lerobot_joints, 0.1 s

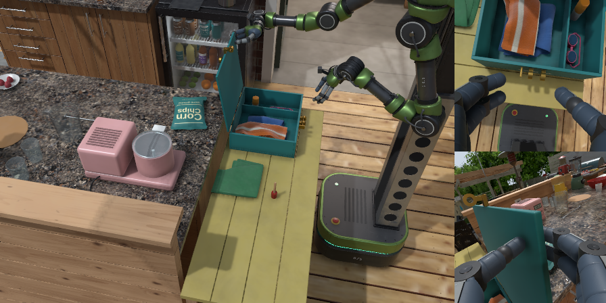R joints 11 41 42 93 -103 4, 761 -113 365, 61 79 -5, 77 -60 -19, 12, tips 0 -14 145, 12 15 146, -12 15 146. L joints -23 -28 142 27 -73 107, 361 76 260, 47 0 -88, 3 -100 2, 56, tips 0 37 146, 12 -36 147, -12 -36 147. Torso joints 760. Base. Camera 447 1648 1472, 14 -68 -72, -98 -19 -1
{"right_j1.pos": 10.5, "right_j2.pos": 40.8, "right_j3.pos": 42.2, "right_j4.pos": 93.3, "right_j5.pos": -103.0, "right_j6.pos": 4.0, "right_grip.pos": 9, "right_thumb_x.pos": 0.0, "right_thumb_y.pos": -14.0, "right_thumb_z.pos": 144.5, "right_index_x.pos": 11.5, "right_index_y.pos": 14.6, "right_index_z.pos": 146.2, "right_middle_x.pos": -11.5, "right_middle_y.pos": 15.2, "right_middle_z.pos": 146.4, "left_j1.pos": -23.4, "left_j2.pos": -27.9, "left_j3.pos": 141.7, "left_j4.pos": 27.1, "left_j5.pos": -73.4, "left_j6.pos": 106.8, "left_grip.pos": 44, "left_thumb_x.pos": 0.0, "left_thumb_y.pos": 37.0, "left_thumb_z.pos": 145.6, "left_index_x.pos": 11.5, "left_index_y.pos": -35.6, "left_index_z.pos": 146.5, "left_middle_x.pos": -11.5, "left_middle_y.pos": -35.6, "left_middle_z.pos": 146.9, "t1.pos": 759.9, "forward.pos": 0.0, "left.pos": 0.0, "turn_left.pos": 0.0}

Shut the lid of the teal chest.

{"right_j1.pos": 10.6, "right_j2.pos": 39.5, "right_j3.pos": 45.1, "right_j4.pos": 92.8, "right_j5.pos": -102.9, "right_j6.pos": 4.9, "right_grip.pos": 11, "right_thumb_x.pos": 0.0, "right_thumb_y.pos": -14.5, "right_thumb_z.pos": 144.9, "right_index_x.pos": 11.5, "right_index_y.pos": 15.6, "right_index_z.pos": 146.3, "right_middle_x.pos": -11.5, "right_middle_y.pos": 15.2, "right_middle_z.pos": 145.4, "left_j1.pos": -23.4, "left_j2.pos": -27.9, "left_j3.pos": 141.8, "left_j4.pos": 27.1, "left_j5.pos": -73.4, "left_j6.pos": 106.8, "left_grip.pos": 44, "left_thumb_x.pos": 0.0, "left_thumb_y.pos": 36.8, "left_thumb_z.pos": 145.6, "left_index_x.pos": 11.5, "left_index_y.pos": -35.5, "left_index_z.pos": 146.6, "left_middle_x.pos": -11.5, "left_middle_y.pos": -35.5, "left_middle_z.pos": 147.0, "t1.pos": 759.9, "forward.pos": 0.0, "left.pos": 0.1, "turn_left.pos": 0.0}
